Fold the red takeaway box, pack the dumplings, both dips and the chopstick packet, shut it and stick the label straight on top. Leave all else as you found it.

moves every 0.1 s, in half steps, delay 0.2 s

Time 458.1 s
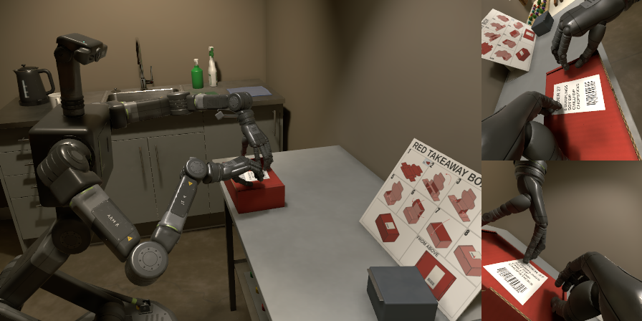C524 R506638540559576527569435532016t515532624i521563625m504564626r487563621l472566609e436650452 L507638577495600508444490582096t515512623i521397625m502394625r487394621l472396602e437599640

Lm501511502
hold
L496518507507498507500m501511502
L493512499511494502500
Rt496476501 L490508488514492499500
L490508478511492499500m502510502
L496508469
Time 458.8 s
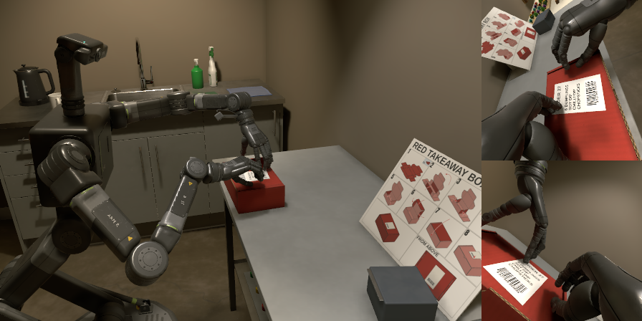C524 R506638540559576527569435532016t515532624i521563625m504564626r487563621l472566609e436650452 L507638576497599511441489580096t515512623i521397625m502397626r487394621l472396602e437598640

L500508465m503502501
L501508463m503497500
Rt498477502 L502508462m502492500
L502508462m501488500
Rt498478503 L502508462m501485499
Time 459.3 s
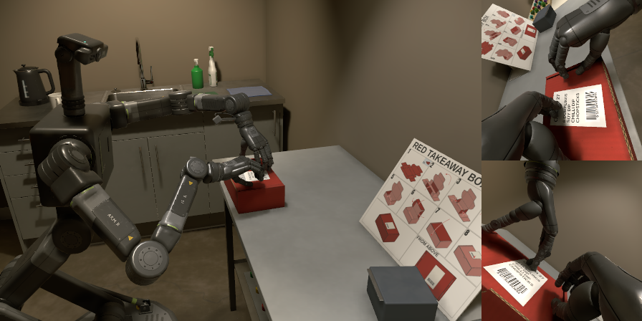C524 R507638541559576527569435532017t514531623i521563625m504564626r487563621l472566609e436650452 L507638569497599513439488578095t515512623i521397625m505408626r487394621l472396602e440597636

L503508464m501484499
L502508474m501484498
Rt498478502 L498508487m501485498
L483508501
Rt498478502 L468508506m500491499e488494522
